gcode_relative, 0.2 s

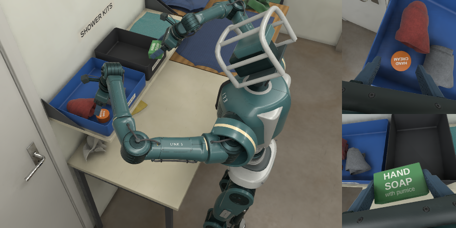R 496 -142 1277, 67 16 -72, 22 -98 -1, 90. L 575 196 1218, 35 6 -93, 18 -98 0, 72. Base. Camera -75 937 2255, 28 -59 -76, -91 -41 -1

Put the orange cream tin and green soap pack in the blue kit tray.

T1 G91 G1 X27.2 Y26.3 Z-3.3 A-0.1 B0.3 C0.0 S86.7
T2 G91 G1 X-16.4 Y5.8 Z13.7 A0.0 B0.7 C3.7 S71.8
